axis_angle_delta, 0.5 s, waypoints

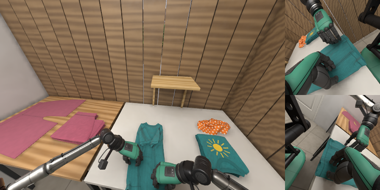R 287 -42 834, 0 3 -100, 12 99 3, 22, tips 15 28 124, 21 65 125, 4 65 125, -12 66 122, -28 68 109. L 358 105 833, 0 -2 -100, -9 100 -2, 22, tips 15 -28 124, 21 -66 125, 4 -66 125, -13 -66 121, -28 -68 109. Base. Camera 118 14 1392, 85 13 -50, 15 -99 -1

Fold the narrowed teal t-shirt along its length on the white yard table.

right position: 0.0 0.0 -0.5; rotation: 0.06 -0.05 1.00 0.3; gripper: 2.2; thumb: 0.0 -0.1 0.0; index: 0.0 0.1 0.0; middle: 0.0 0.0 0.0; ring: 0.0 -0.1 0.0; little: 0.0 0.0 0.0
left position: -0.1 0.0 -0.5; rotation: 0.07 0.31 -0.95 0.3; gripper: 2.3; thumb: 0.0 0.1 0.0; index: 0.0 0.0 0.0; middle: 0.0 -0.1 0.0; ring: 0.0 0.0 0.0; little: 0.0 0.1 0.0
base: 0.0 0.0 0.0
